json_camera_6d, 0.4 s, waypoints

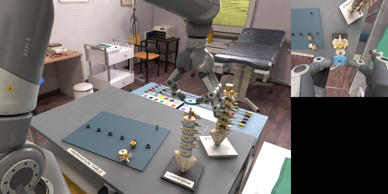R 148 12 680, -1 91 42, 86 22 -46, 36, tips 0 -30 158, 30 97 176, 0 29 160, -30 96 176. Base. Camera 1405, 1 -90 -43
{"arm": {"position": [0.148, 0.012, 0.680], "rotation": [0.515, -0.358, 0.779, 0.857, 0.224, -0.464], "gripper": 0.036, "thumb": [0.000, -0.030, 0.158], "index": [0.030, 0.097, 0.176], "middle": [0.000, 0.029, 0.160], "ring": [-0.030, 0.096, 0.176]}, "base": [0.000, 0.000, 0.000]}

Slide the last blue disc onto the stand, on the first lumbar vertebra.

{"arm": {"position": [0.151, 0.019, 0.681], "rotation": [0.512, -0.366, 0.777, 0.859, 0.218, -0.464], "gripper": 0.021, "thumb": [0.000, -0.020, 0.153], "index": [0.030, 0.098, 0.176], "middle": [0.000, 0.012, 0.152], "ring": [-0.030, 0.096, 0.176]}, "base": [0.000, 0.000, 0.000]}
